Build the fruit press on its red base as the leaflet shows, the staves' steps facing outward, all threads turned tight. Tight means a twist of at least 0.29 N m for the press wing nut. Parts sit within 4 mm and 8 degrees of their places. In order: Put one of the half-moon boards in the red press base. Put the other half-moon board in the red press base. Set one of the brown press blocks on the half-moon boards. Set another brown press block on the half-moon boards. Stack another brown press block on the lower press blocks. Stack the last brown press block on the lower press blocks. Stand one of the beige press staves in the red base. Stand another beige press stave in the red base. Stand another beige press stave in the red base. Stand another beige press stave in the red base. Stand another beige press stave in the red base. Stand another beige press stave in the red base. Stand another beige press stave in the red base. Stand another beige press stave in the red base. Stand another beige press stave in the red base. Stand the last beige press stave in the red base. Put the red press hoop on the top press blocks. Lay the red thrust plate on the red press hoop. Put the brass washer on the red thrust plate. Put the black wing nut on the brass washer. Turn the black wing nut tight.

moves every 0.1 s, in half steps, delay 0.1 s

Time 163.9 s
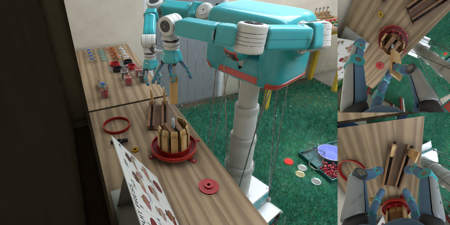C532 R472659591500600500584500446060t500464623i537500623m500537623r463500623e480580656 L498618506500600500477500597002t500507623i576500622m500492623r424500622e562566467

B511493475
R501496498 L501496498500500500500 B505492496
L505496498
R504496502
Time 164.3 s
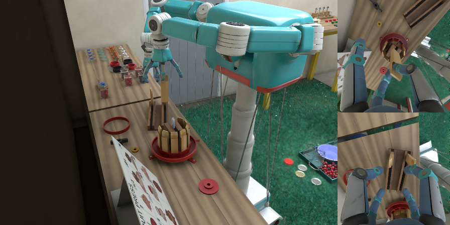C532 R471659597500600500580500440060t500464623i537500623m500537623r463500623e486580663 L490618510500600500485500599002t500507623i576500622m500492623r424500622e549566467

hold
hold
hold
L500498500
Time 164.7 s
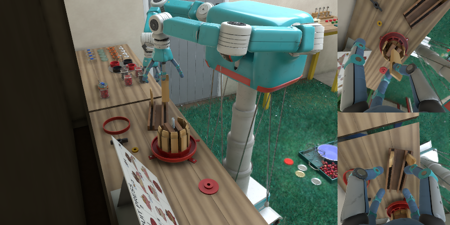C532 R471659597500600500580500440060t500464623i537500623m500537623r463500623e486580663 L491618510500600500485500599002t500507623i576500622m500492623r424500622e549566466

hold
hold
hold
L502478501 B500500500
